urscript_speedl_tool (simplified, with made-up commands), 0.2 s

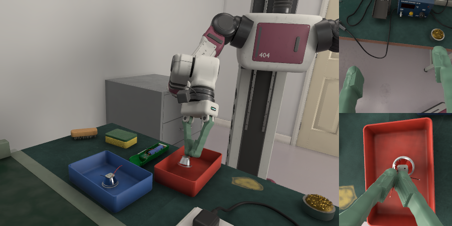R 69 252 510, -12 88 -45, -64 28 72, 0. L 561 91 442, -42 70 -58, -90 -25 35, 100. Camera 966, 2 30 96, 100 -5 0

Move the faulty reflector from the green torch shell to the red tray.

right: speedl(in_tool([-0.028, 0.012, 0.058, 0.00, 0.00, 0.00]), a=5)
right: rq_move(255)
left: speedl(in_tool([0.000, 0.000, 0.000, 0.00, 0.00, 0.00]), a=5)
left: rq_move(0)
